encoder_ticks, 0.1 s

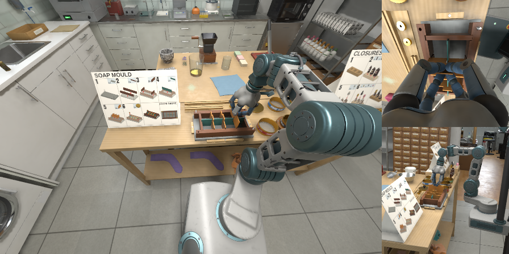R joints 19 -21 -15 118 -17 69 -127, 497 7 127, 11 11 -99, -83 56 -3, 5, tips 0 -13 157, 13 0 156, 0 12 157, -13 0 156. Torso joints 521. Base. Camera 13 174 605, 59 9 -80, 15 -99 0
2259,1812,1882,3390,1852,2838,601,5,0,-13,157,13,0,156,0,12,157,-13,0,156,521,0,0,2048

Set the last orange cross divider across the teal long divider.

2259,1811,1881,3395,1856,2834,598,0,0,-2,151,-2,0,147,1,-5,147,1,0,148,521,0,0,2048
